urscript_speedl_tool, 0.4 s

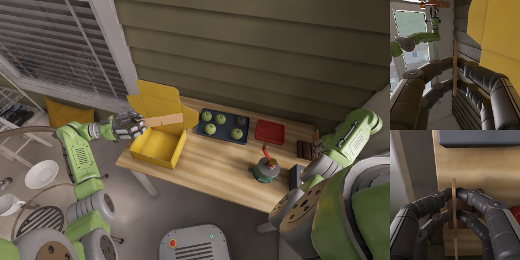R 583 723 357, 0 100 0, -96 0 29, 0, tips 18 -8 146, 18 7 146, -18 7 146, -18 -8 146. L -204 523 388, 98 0 19, -19 0 98, 0, tips 18 7 146, 18 -7 147, -18 -7 146, -18 8 146. Base. Camera 804, 0 82 57, 100 0 0

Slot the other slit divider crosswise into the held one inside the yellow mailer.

speedl(in_tool([0.000, 0.161, -0.089, -0.02, 0.00, 0.02]), a=5) # right
rq_move(255) # right
set_thumb([0.000, 0.000, 0.000]) # right
set_index([0.000, 0.000, 0.000]) # right
set_middle([0.000, 0.000, 0.000]) # right
set_ring([0.000, 0.000, 0.000]) # right
speedl(in_tool([0.000, 0.000, 0.000, 0.00, 0.00, 0.00]), a=5) # left
rq_move(255) # left
set_thumb([0.000, 0.000, 0.000]) # left
set_index([0.000, 0.000, 0.000]) # left
set_middle([0.000, 0.000, 0.000]) # left
set_ring([0.000, 0.000, 0.000]) # left
set_base([0.000, 0.000, 0.000])
